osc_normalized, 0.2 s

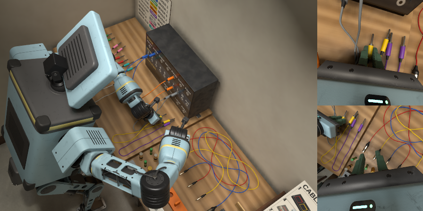R 474 -306 175, 26 27 -93, 70 -71 -1, 30. L 524 -85 20, 57 0 -82, 0 -100 0, 13. Base. Camera -11 -792 1519, 32 43 -84, 84 -53 5

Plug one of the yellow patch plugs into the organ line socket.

[0.000, 0.000, 0.000, 0.000, 0.000, 0.000, 0.46, -0.141, -0.003, 0.112, 0.000, 0.000, 0.000, 1.00, 0.000, 0.000, 0.000]
